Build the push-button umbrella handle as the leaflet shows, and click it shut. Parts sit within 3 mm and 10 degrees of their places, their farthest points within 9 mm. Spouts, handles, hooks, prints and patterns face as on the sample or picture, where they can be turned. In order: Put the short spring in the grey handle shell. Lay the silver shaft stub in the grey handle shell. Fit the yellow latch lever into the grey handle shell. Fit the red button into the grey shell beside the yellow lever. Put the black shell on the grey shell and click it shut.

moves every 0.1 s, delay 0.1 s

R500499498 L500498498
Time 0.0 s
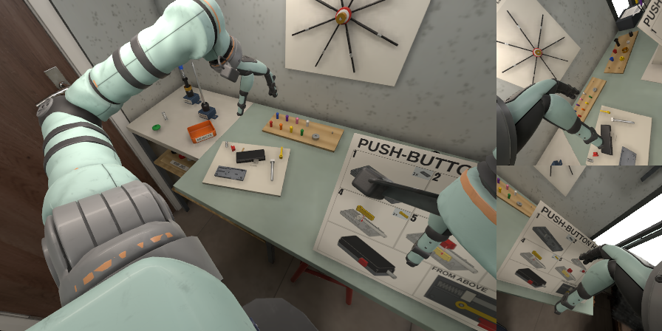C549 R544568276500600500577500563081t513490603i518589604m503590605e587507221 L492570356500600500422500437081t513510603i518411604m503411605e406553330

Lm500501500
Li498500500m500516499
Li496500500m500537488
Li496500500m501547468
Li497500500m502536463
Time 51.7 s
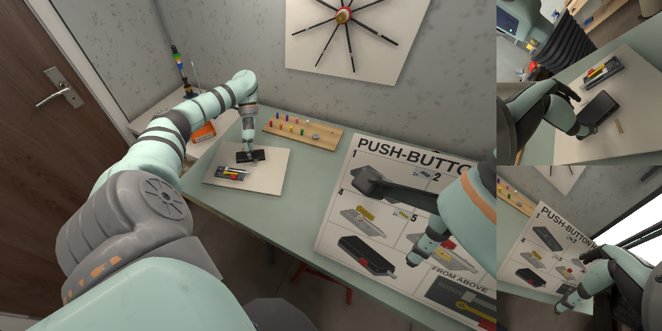C549 R544568276500600500577500563081t513490603i518589604m503590605e586507221 L482629378500600500496500600034t513492605i513429606m505464562e442574344

L500501498
L499505498
L499507499
L500507498
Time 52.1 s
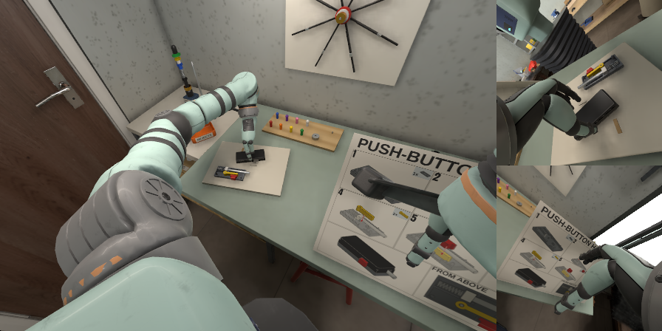C549 R544568276500600500577500563081t513490603i518589604m503590605e586507221 L481632378500600500496500600034t513492605i513429606m505464562e443576343

L500506498
L500504499500500500500t500497500i500501500
L500502499t500495500i500503500
L500500498t500495500
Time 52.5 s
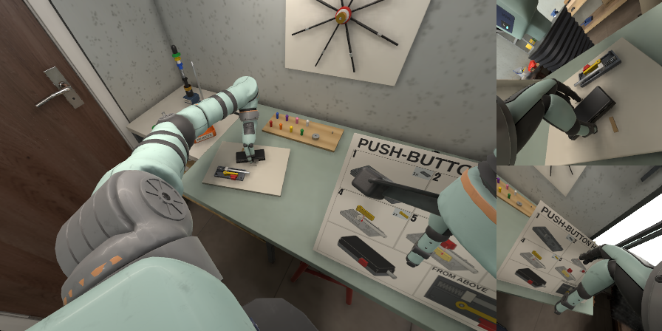C549 R544568276500600500577500563081t513490603i518589604m503590605e586507221 L482634378500600500496500600033t513491605i513429606m505464562e444577343

Lt500495500i500503500
Li500504500
Lt500496500i500505500
Lt500501500i500505500
Lt500500499i500502500
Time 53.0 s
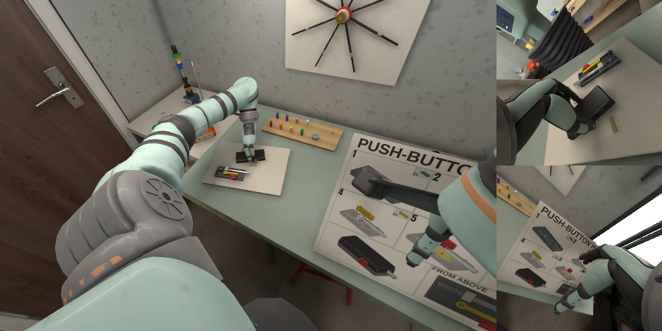C549 R544568276500600500577500563081t513490603i518589604m503590605e586507221 L482635378500600500496500600025t513487605i512434606m505464562e444577343

Lt500493499i501508499m500500499
Lt501485497i502513497m500500497
Lt501481496i502518496
Lm500500497
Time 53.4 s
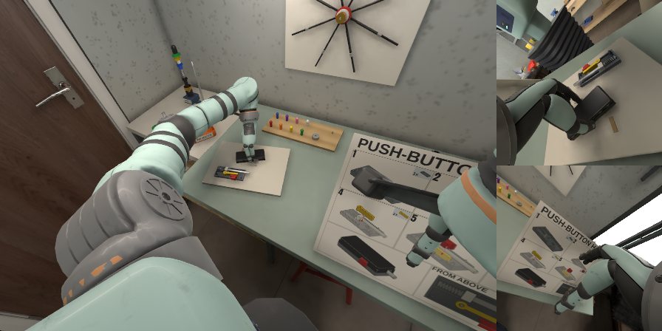C549 R544568276500600500577500563081t513490603i518589604m503590605e586507221 L482635378500600500496500600023t513486604i513436605m505464560e444577343

Lt501481496i501518496m500500497
hold
Lm500500497
L500496499
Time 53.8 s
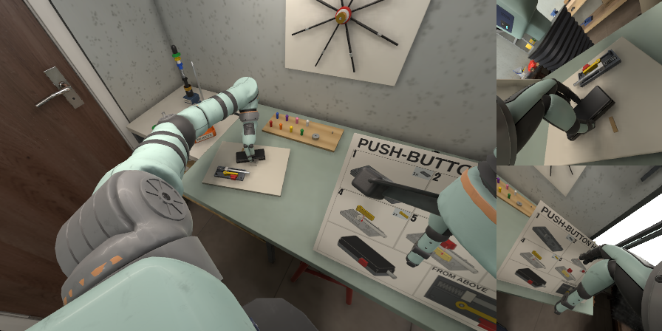C549 R544568276500600500577500563081t513490603i518589604m503590605e586507221 L482635378500600500496500600023t513485604i512437605m505463557e444577343

L500492499
L499486498m500500498
L499481497
L496482495500502500500
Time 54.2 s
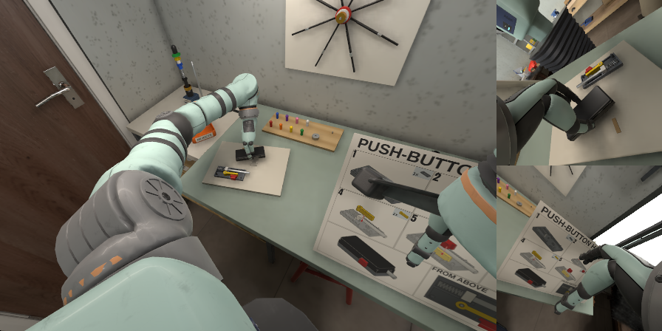C549 R544568276500600500577500563081t513490603i518589604m503590605e586507221 L481630378500600500496500600023t513485604i512437605m505463554e442574343

L491486490500505499500m500499499
L482492482500509499500
L474496474499512498500
L471499470499514498500
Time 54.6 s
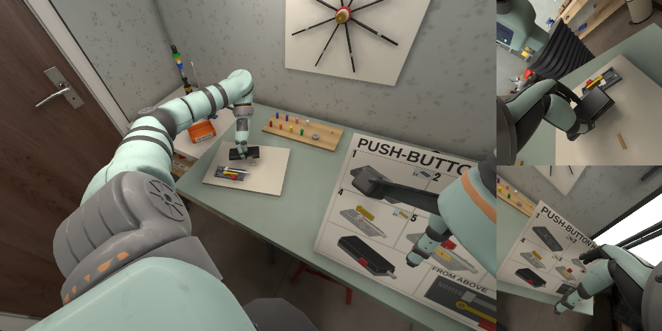C549 R544568276500600500577500563081t513490603i518589604m503590605e586507221 L476626373501600501506499600024t513485604i512437605m505463553e435571342

L471502470499515498500
L478503477499511498500
L487503486499507499500
L494501493
